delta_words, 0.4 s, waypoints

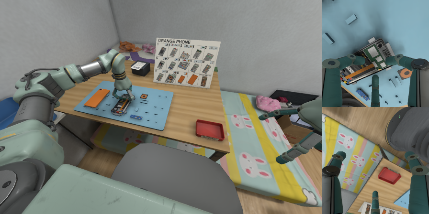R 377 303 141, 0 100 0, -97 0 26, 142, tips 0 -82 147, 71 41 147, -71 41 147. L -211 465 489, -1 100 0, 25 0 97, 52, tips 0 34 135, 29 -17 135, -29 -17 135. Base. Camera 500, 0 75 66, 100 0 0

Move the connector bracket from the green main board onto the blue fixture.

R right 0 L right 1 down 4 close 23t500488498i490506497m510506497 B500500500
